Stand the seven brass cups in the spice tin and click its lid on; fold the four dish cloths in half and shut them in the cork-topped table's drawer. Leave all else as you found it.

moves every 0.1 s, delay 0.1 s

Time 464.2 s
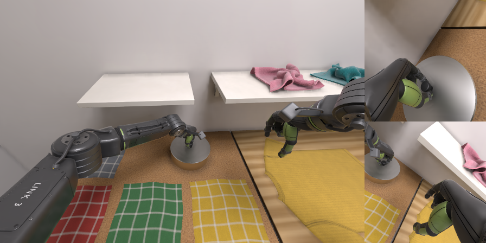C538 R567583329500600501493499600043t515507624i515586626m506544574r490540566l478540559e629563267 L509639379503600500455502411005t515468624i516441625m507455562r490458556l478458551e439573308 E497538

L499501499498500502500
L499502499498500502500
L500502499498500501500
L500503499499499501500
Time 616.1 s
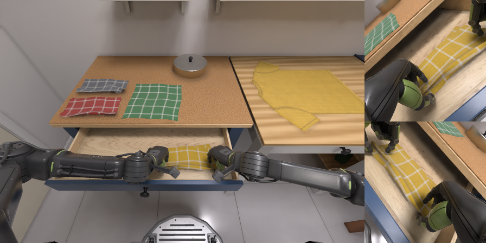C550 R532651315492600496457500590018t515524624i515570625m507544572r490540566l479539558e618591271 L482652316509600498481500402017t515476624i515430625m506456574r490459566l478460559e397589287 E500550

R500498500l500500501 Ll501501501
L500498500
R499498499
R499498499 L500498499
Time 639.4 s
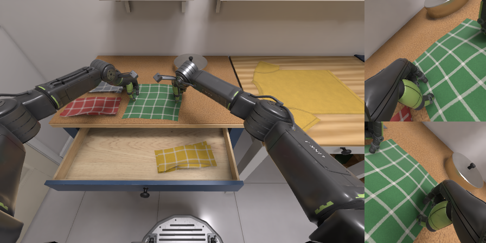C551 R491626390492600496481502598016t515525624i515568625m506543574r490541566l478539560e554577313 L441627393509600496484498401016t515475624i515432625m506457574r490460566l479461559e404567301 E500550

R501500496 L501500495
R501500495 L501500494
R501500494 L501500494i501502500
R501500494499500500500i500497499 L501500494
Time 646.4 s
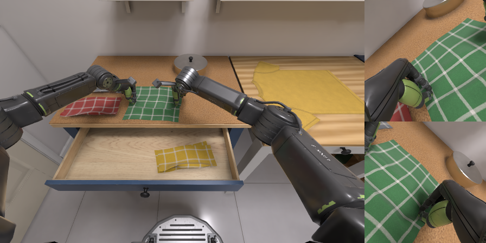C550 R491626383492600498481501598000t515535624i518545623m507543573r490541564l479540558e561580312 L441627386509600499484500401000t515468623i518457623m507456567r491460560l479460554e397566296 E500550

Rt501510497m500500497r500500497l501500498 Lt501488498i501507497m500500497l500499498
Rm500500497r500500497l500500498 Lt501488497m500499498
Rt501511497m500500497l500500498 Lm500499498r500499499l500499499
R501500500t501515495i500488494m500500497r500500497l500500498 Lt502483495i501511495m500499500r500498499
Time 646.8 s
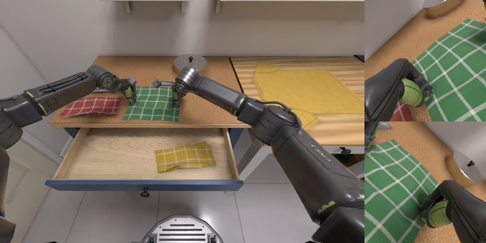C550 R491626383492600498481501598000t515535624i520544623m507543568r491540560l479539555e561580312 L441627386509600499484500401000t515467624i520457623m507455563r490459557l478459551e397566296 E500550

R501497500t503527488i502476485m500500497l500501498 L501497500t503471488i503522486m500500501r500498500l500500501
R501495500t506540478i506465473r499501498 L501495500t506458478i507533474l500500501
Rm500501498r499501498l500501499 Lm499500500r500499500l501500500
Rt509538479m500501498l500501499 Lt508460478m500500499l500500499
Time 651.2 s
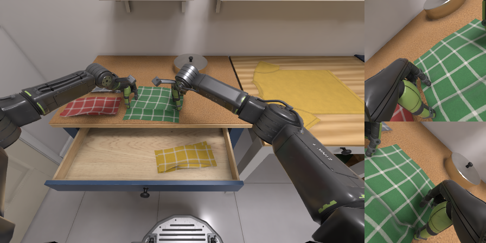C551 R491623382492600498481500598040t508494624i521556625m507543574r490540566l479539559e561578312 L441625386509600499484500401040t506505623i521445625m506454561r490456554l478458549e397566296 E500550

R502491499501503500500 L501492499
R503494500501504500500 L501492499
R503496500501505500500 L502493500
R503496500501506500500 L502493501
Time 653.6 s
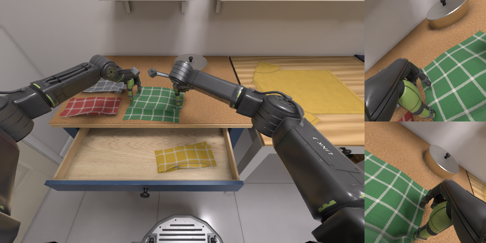C551 R495620387492600505513496599040t508494624i521556625m507543574r490540566l479539559e558573314 L445621393509600502482503402040t506505623i521445625m506454561r490456554l478458549e403565300 E500550

R501505505499500501500 L501505498499500501500
R501506502 L502504498499500501500
R502507500 L502503499
R501507498 L501503499499500500500
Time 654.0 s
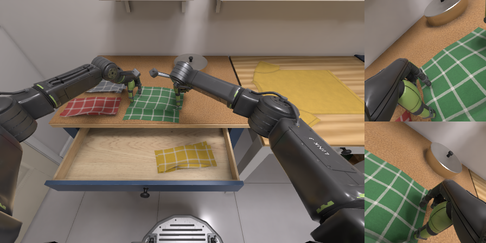C551 R495623388492600504513498599040t508494624i521556625m507543574r490540566l479539559e556574314 L445623393509600500482502402040t506505623i521445625m506454561r490456554l478458549e404566300 E500550

R501505497 L500503499
R501502495 L501502499
R501501494 L501502499
R501501494 L501502499
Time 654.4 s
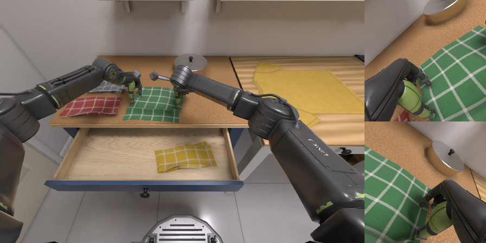C551 R495625387492600504513497599040t508494624i521556625m507543574r490540566l479539559e557575313 L445625393509600499482501402040t506505623i521445625m506454561r490456554l478458549e404567301 E500550

R500500494 L501502499
R500500494 L501502499
R501501495 L501502498
R501502497 L501502498
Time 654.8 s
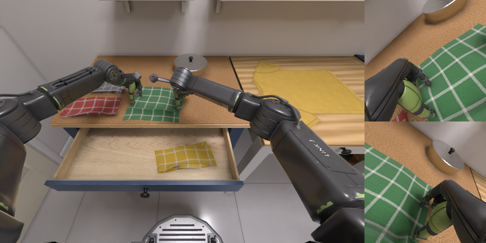C551 R495625385492600504513497599040t508495624i521556625m507543574r490540566l479539559e558576313 L445626393509600499482501402040t506505623i521445625m506454561r490456554l478458549e405568301 E500550

R501501498
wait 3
L501499499
R501500499
hold
L501499499
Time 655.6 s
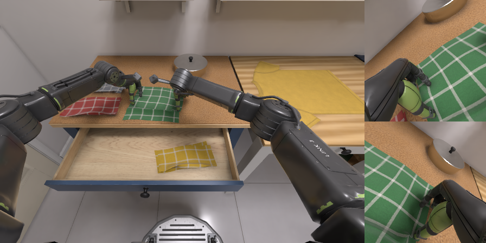C551 R495626385492600503513498599040t508495624i521556625m507543574r490540566l479539559e558576313 L445627393509600499482501402040t506505623i521445625m506454561r490456554l478458549e405568301 E500550

hold
hold
hold
R501501499 L501500499
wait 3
L500500499
hold
hold
Rt503515500 L501500499
Rt504521501
Rt504522500
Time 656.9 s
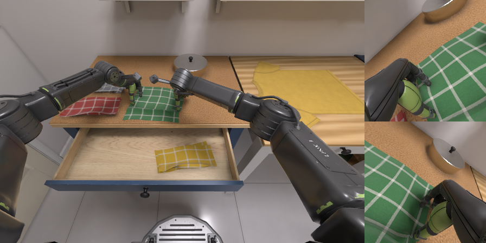C550 R495626385491600503513498599039t509495624i521556625m507543574r490540566l479539559e558576313 L445627393509600499482501402040t506505623i521445625m506454561r490456554l478458549e405568301 E500550

Rt503517500
hold
hold
hold
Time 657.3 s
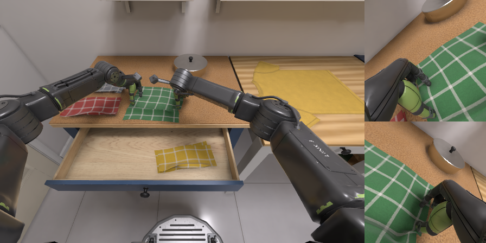C550 R494626385491600503513498599022t512512624i521556625m507543574r490540566l479539559e558576313 L445627393509600499482501402040t506505623i521445625m506454561r490456554l478458549e405568301 E500550

hold
hold
L501500499501500500500
L501499499502500500500
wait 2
Lt501495501
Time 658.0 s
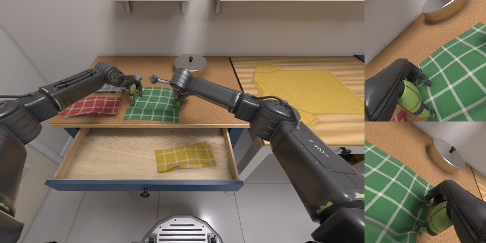C550 R495626385491600503513498599022t511513624i521556625m507543574r490540566l479539559e558576313 L445627393509600500482502402039t506503623i521445625m506454561r490456554l478458549e404568301 E500550

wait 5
Lt501496500
hold
hold
hold
hold
Lt501494501
hold
hold
hold
hold
Lt501496500
hold
hold
hold
Lt501492500
hold
hold
hold
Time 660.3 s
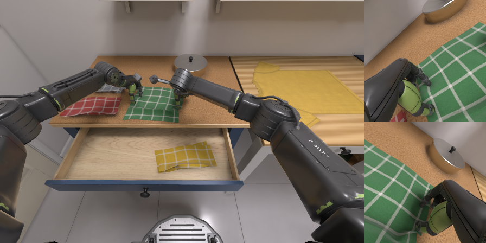C550 R495626385491600503513498599022t511513624i521556625m507543574r490540566l479539559e558576314 L445627393509600500482502402031t508495623i521445625m506454561r490456554l478458549e404568301 E500550

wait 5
Lt502487501
hold
hold
Lt502491500
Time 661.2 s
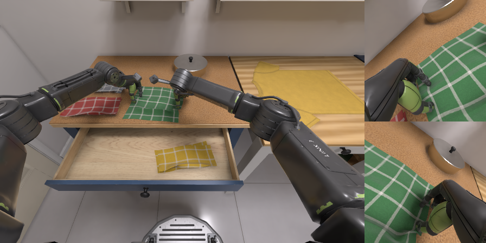C550 R495626385491600503513498599022t512513624i521556625m507543574r490540566l479539559e558576314 L445627393509600500482502402024t508489624i521445625m506454561r490456554l478458549e404568301 E500550

hold
L501501500
hold
hold
hold
Lt502487500
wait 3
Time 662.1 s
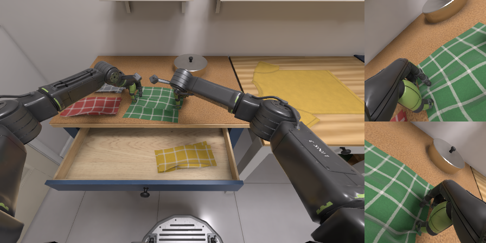C550 R495626385491600503513498599022t512513624i521556625m507543574r490540566l479539559e558576314 L445627393509600500482502402018t509483625i521445625m506454561r490456554l478458549e404568301 E500550

hold
Lt502492499
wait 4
Rt502510500
hold
hold
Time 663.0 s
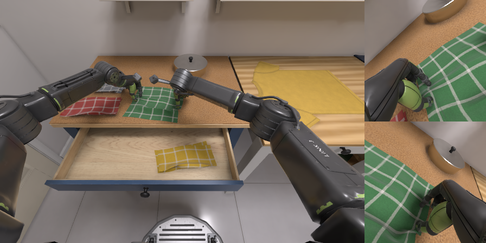C550 R495626385491600503513498599020t512515624i521556625m507543574r490540566l479539559e558576314 L445627393509600500482502402016t510480624i521445625m506454561r490456554l478458549e404568301 E500550

hold
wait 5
Rt502513500
hold
hold
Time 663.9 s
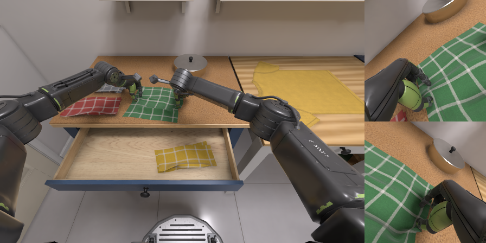C550 R494626385491600503513498599013t513521625i521556625m507543574r490540566l479539559e558576314 L445627393509600501482502402015t510480624i521445625m506454561r490456554l478458549e404568301 E500550

hold
hold
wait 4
R502501502494500501500 L501502501498500500500
R502501504489499501500 L501502501496500501500
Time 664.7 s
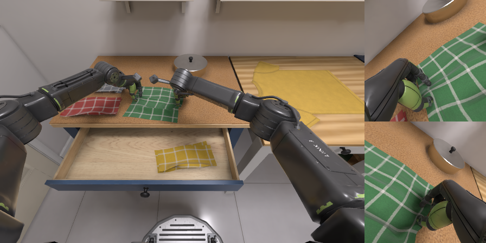C550 R494626385491600503513498599010t513524625i521556625m507543574r490540566l479539559e558576314 L445627393509600500482502402015t510480624i521445625m506454561r490456554l478458549e404568301 E500550

R501501503491499501500 L502502501497500501500
hold
hold
hold
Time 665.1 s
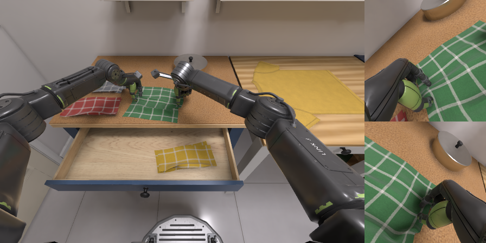C550 R495626386491599492512510599004t514530625i521555625m507543574r490540566l479539559e554574314 L445627393508600496482497402015t510480624i521445625m506454561r490456554l478458549e407568302 E500550

Rt499491500
Rt497482499
hold
hold
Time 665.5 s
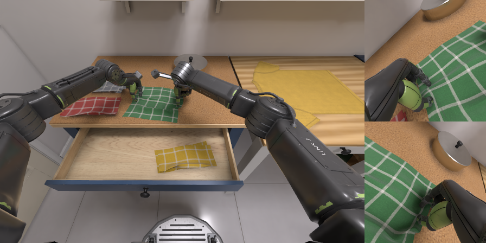C550 R495626386491599492512509599016t513519624i521555625m507543574r490540566l479539559e555574314 L445627393508600496482498402015t510480624i521445625m506454561r490456554l478458549e407568302 E500550

Rt500497500
hold
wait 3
Lt502487500
hold
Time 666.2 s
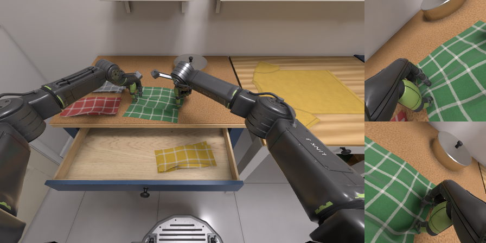C550 R495626386491599492512509599022t512513624i521555625m507543574r490540566l479539559e555574314 L445627393508600496482498402015t510480625i521445625m506454561r490456554l478458549e406568302 E500550

hold
hold
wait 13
Lt503480497
hold
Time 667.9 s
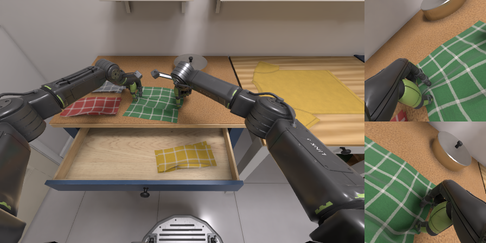C550 R495626386491599492512509599022t512513624i521555625m507543574r490540566l479539559e554574314 L445627393508600496482497402012t510476626i521445625m506454561r490456554l478458549e407568303 E500550

hold
hold
hold
hold
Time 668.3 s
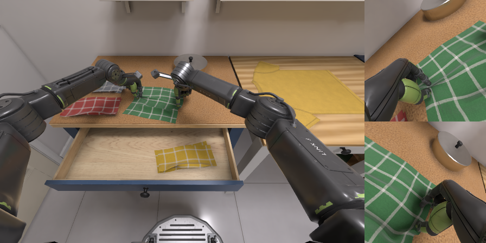C550 R495626386490599492512509599022t512513624i521555625m507543574r490540566l479539559e554574314 L445627393508600496482498402000t512462624i521445625m506454561r490456554l478458549e407568302 E500550

hold
hold
hold
R500501498504500500500
R500501497507500499500
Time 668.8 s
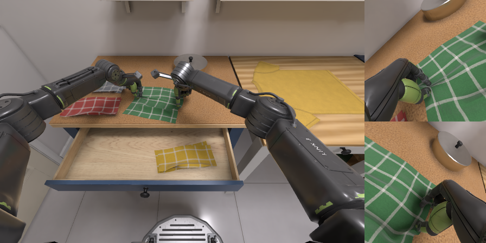C550 R495626386490599492512509599022t512513624i521555625m507543574r490540566l479539559e555574314 L445627393508600497482498402000t513460624i521445625m506454561r490456554l478458549e406568302 E500550

R500501497506500500500
hold
hold
Rt501509500
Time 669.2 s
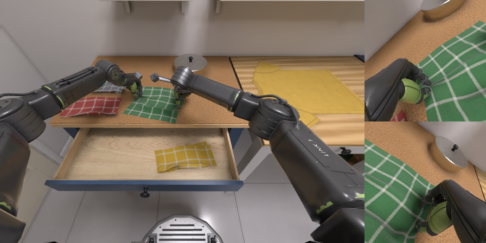C550 R495626385491600499512502599022t512513624i521555625m507543574r490540566l479539559e557576314 L445627393508600497482498402000t513460624i521445625m506454561r490456554l478458549e406568302 E500550

hold
hold
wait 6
Rt502511500
hold
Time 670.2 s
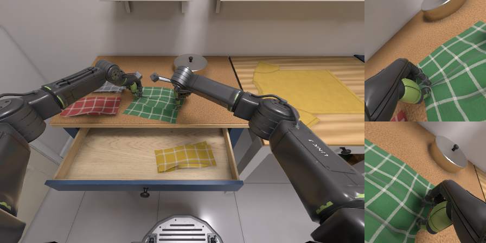C550 R494626385490600499512502599016t513519625i521556625m507543574r490540566l479539559e557576314 L445627393508600497482498402000t513460624i521445625m506454561r490456554l478458549e406568302 E500550

hold
hold
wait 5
R502502501499501500500
R502502501498501500500
